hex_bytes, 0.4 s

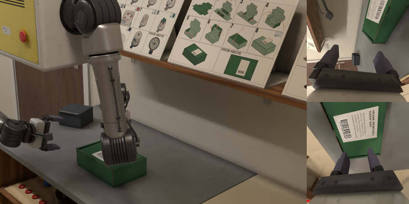R -127 709 1582, 0 100 1, 75 -1 66, 49. L -340 691 1596, 72 26 64, -20 97 -17, 93. Base. Camera 855, 0 34 94, 100 -1 0

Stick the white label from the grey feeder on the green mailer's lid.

58387A6E38047F28000007FC7FD80780080080001E800800800
